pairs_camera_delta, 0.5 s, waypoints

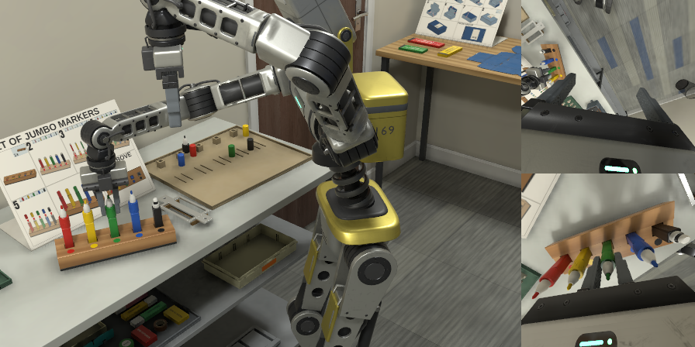R -383 91 1588, 4 88 47, 96 -16 22, 24. L -156 -120 1127, 4 88 47, 14 46 -88, 110. Base. Camera 935, -4 -88 -47

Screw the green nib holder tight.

R: position x=+0 y=+1 z=+0 rotation rx=+1.9 ry=+40.6 rz=+21.7 grip=+15 | L: position x=+0 y=+0 z=+0 | base forward=+0 left=+0 turn_left=+0.0
